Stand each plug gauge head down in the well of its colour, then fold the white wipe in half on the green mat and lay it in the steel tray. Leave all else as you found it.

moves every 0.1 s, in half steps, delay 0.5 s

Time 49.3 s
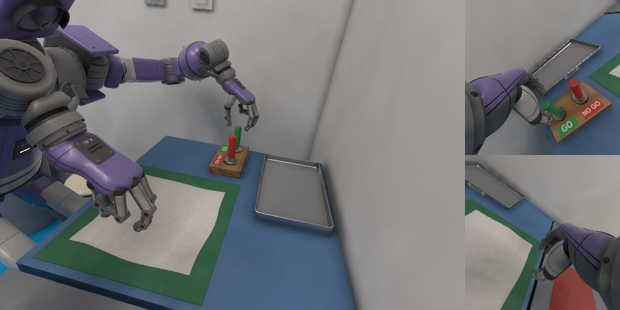C529 R465567318500600500597500476048t515515625i524578626m506577626r490540566e402527259 L514564425500600500406500534047t515484625i524423626m506422625r490460566e448543489

Lt500501500i499498500
Lt500507501i498491501m499510495
Lt500517501i495482501m499526480
Lt500524499i495479499m500532460
Lt500521497i494481497m501521461
Li495489497m501509473
Li497495498m501502487
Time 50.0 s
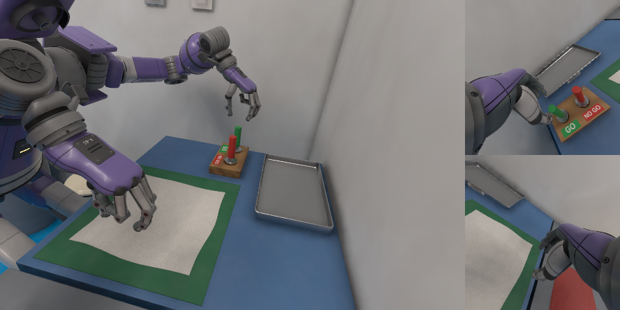C529 R465567318500600501597500476048t515515625i524578626m506577626r490540566e402527259 L514559425500600500406500534047t515485625i524422626m506423625r490460566e449542488

Lm500502493
Lm500500496
hold
hold
Ri499502500m500499499
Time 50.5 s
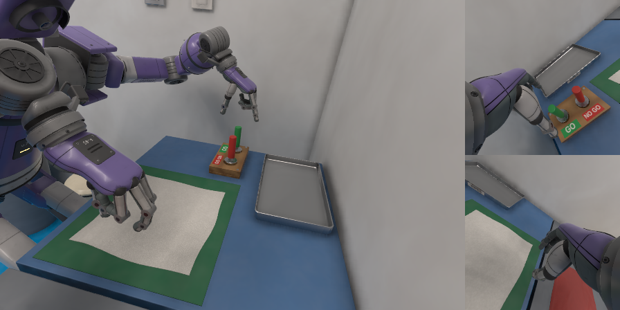C529 R465567318500600501597500476048t515515625i524578626m506577626r490540566e402527259 L514559425500600500406500534071t515511623i516395624m506456580r490460566e449543488

Rt500493501i497509502m499487493
Rt500483501i495519501m499474478
Rt501476499i493523498m500469459
Rt501480497i494518496m501481460
Rm501492472
Rm501499489
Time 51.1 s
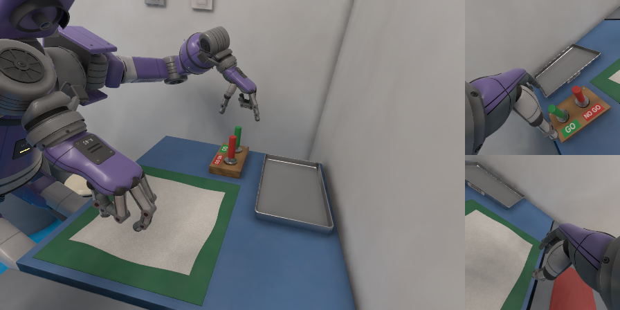C529 R465567318500600501597500476049t514514625i523581626m506574624r490540566e402527259 L514559425500600500406500534071t515512623i515395623m506456575r490460566e449543488

Rm500499495
Rt500499500
hold
hold
hold
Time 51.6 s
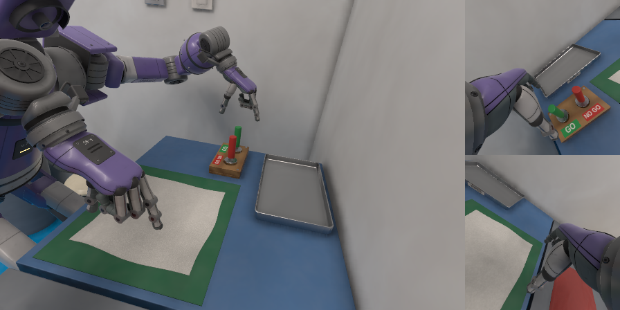C529 R465567318500600501597500476071t515489623i516606623m506544576r490540566e402527259 L514559425500600500406500534071t515512623i515395623m506456575r490460566e449543488

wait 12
R500488500t500508501i500490502 L486502479500498500500t500492502i500510502
R499478502t500513501i500484502 L469504457t500486502i500515502
R499486511t500516501i500484501 L452506433500496500500t500489502i500509502
R499502519t500505501i500495501 L441508417500494500500t500492501i500507501m500500499r500500499e536506467
R499528525t500511501i500489501m500500498r500500498 L436508408500494500500t500501500i500501500r500499500e548506455
R498550528t500502500i500498500m501500500r500500499 L434508408500494500500t500499499i500503499r500499500
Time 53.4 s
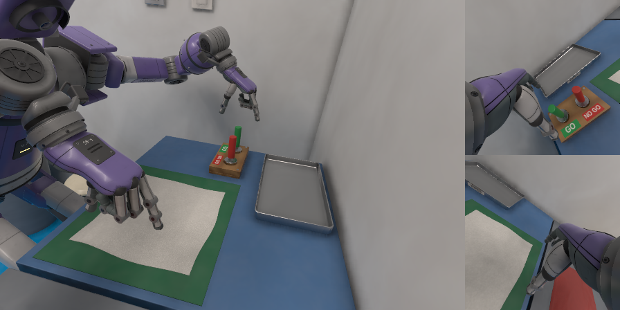C529 R465567318500600501597500476072t515488623i516606623m506543574r490540566e402527259 L513559425500600500406500534071t515512623i515395624m506456575r490460566e450543488

R498560530500502500500t500510500i500491500m500500499r500500499 L431512405500494500500i500502499r500500501
R500558529t500514499i500488499m500500497r500500497 L434516408500494500500i500503500m500500501e556490426
R500552523t499498500i499504500m500500501r500500501 L438532414500494500500t500496500e547474432
R501546516 L442548421t500493501i500508501m500500499r500500499e540472435
R501540512500500500500 L449566429t500497500i499500500m500501500e532496437
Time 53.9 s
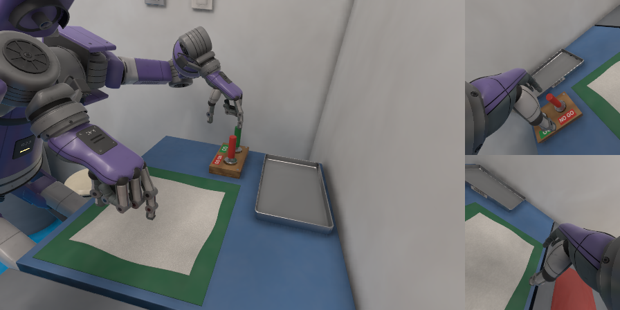C529 R465569323500600500597500476045t515505625i516586626m506543573r490540565e407527261 L499561405500600500405500530052t515500625i515409626m506456574r490460566e460545478

R500536508t500496499 L458578441t500496500i500503500m500500499e523510443
R500534506 L468576455t500501499i500496499m500500501e515520458
R497532505 L477566469t500501500r500500501e508528469
R499526502 L487558483i500497500
R498520501 L493552491
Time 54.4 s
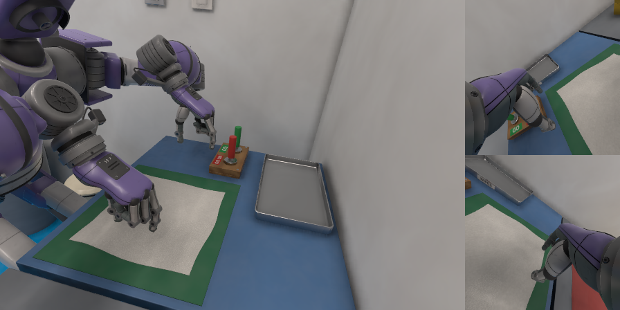C529 R465583329500600500597500475043t515507625i515587626m506543574r490540566e414534264 L482570382501600500403501525044t515495625i515415626m506456574r490460566e473542458

R500514500 L497538497
R498510501 L499524498
L500510500
hold
hold
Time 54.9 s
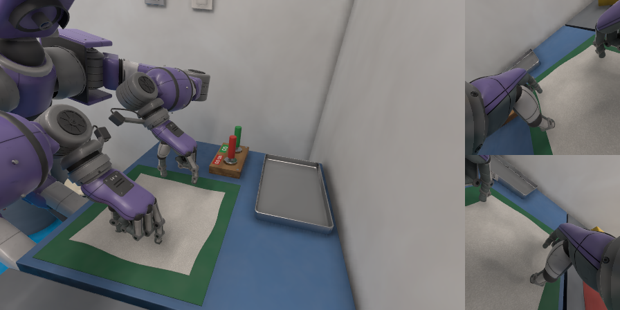C529 R465591330500600500597500475046t515505624i515589626m506543574r490540566e416538265 L476588373500600500403500525046t515495624i515411625m506457574r490460566e475549451

hold
L502502499
R500504500 L502504499501500502500
R500506500 L500508500
R500508500 L500510500
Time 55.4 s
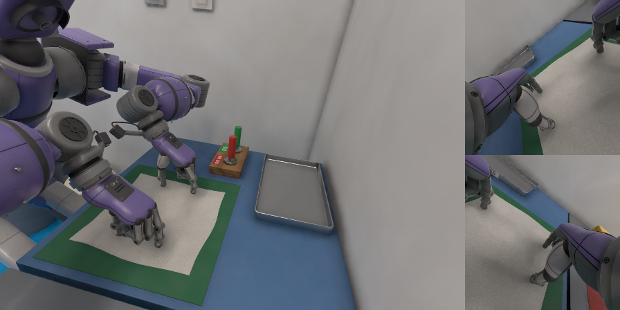C529 R464593330500600500597500475046t515505624i515589626m506543574r490540566e416539265 L475593372500600500403500525046t515495625i515411626m506457575r490460566e474551451

R500508500 L500508500
R502508499 L500508500
R502506499
R500508500
Ri501500499
R499506498
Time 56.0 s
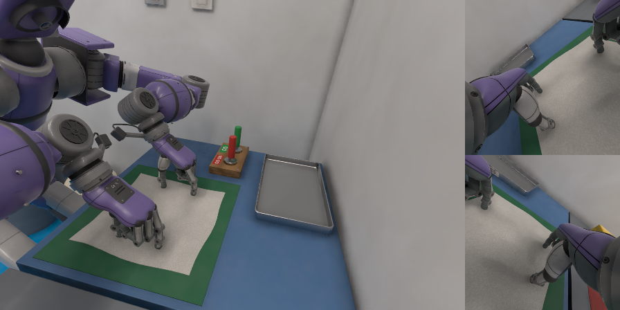C529 R464594330500600500597500475046t515505624i515589626m506543574r490540566e416539265 L475594372500600500403500525046t515495625i515412626m506457575r490460566e474552451

hold
Ri501500500
Rt500501501
hold
Lt501499500
Rt500504500i500493500 Lt500496500i500504500
